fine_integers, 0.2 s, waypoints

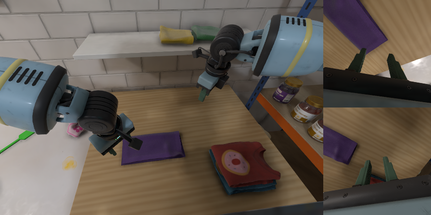R 545 -210 1052, 20 1 -98, 68 -72 13, 28. L 412 103 970, 19 0 -98, -64 76 -12, 51. Base. Head -6 45. Camera 151 -8 1394, 71 -7 -70, -10 -99 0
54477,-20978,105229,28384,11437,2866,2842,41174,10297,96951,-10232,27793,-972,5093,0,0,0,-1011,7790

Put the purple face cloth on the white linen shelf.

54500,-21010,105193,28385,11440,2862,2842,42091,8531,96549,-8662,28561,-850,5393,4,0,0,-1011,7788
